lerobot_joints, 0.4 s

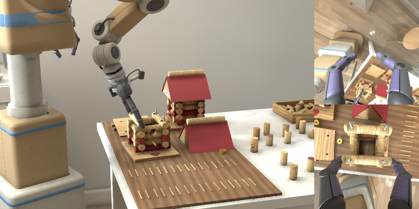R joints 78 0 -134 110 -68 -43 -46, 298 -172 125, 36 -12 -93, -31 -95 0, 113, tips 0 -65 147, 0 65 147. L joints 92 50 -101 126 -81 -5 -4, 300 301 270, 0 0 -100, 99 17 0, 48, tips 0 33 146, 0 -32 146. Torso joints 645. Base. Camera -611 -1517 658, 57 77 -29, 80 -60 -1
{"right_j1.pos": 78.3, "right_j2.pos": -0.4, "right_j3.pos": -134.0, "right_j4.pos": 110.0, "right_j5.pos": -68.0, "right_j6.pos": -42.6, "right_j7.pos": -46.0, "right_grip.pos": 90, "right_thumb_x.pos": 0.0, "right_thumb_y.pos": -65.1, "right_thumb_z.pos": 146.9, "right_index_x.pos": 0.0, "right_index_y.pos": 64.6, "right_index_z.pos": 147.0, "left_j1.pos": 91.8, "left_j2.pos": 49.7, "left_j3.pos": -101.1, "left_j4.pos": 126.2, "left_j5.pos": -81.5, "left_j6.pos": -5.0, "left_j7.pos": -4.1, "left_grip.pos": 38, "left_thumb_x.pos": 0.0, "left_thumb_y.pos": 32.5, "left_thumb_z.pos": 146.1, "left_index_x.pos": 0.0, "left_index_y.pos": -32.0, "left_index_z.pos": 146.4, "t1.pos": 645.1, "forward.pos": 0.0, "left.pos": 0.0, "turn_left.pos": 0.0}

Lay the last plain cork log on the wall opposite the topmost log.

{"right_j1.pos": 74.9, "right_j2.pos": 1.8, "right_j3.pos": -132.1, "right_j4.pos": 107.3, "right_j5.pos": -68.0, "right_j6.pos": -44.9, "right_j7.pos": -50.2, "right_grip.pos": 78, "right_thumb_x.pos": 0.0, "right_thumb_y.pos": -27.1, "right_thumb_z.pos": 147.8, "right_index_x.pos": 0.0, "right_index_y.pos": 7.1, "right_index_z.pos": 142.2, "left_j1.pos": 91.7, "left_j2.pos": 49.7, "left_j3.pos": -101.2, "left_j4.pos": 126.0, "left_j5.pos": -81.4, "left_j6.pos": -5.0, "left_j7.pos": -4.2, "left_grip.pos": 38, "left_thumb_x.pos": 0.0, "left_thumb_y.pos": 32.9, "left_thumb_z.pos": 146.1, "left_index_x.pos": 0.0, "left_index_y.pos": -32.2, "left_index_z.pos": 146.2, "t1.pos": 645.2, "forward.pos": 0.0, "left.pos": 0.0, "turn_left.pos": 0.0}
